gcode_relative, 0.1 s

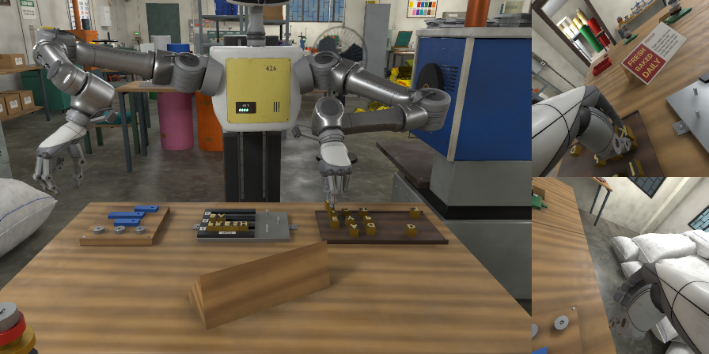R 526 -520 132, 0 0 -100, 61 -79 0, 29, tips 15 28 134, 25 73 135, 7 73 135, -11 44 72. L 581 119 77, 7 0 -100, -100 1 -7, 9, tips 16 -32 134, 16 -67 135, 7 -48 68, -11 -46 61. Base. Camera 1478 -184 478, -93 14 -34, 15 99 0

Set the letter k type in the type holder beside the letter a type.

T2 G91 G1 X-4.5 Y-29.2 Z-0.1 A0.0 B-0.6 C-0.6 S0.0
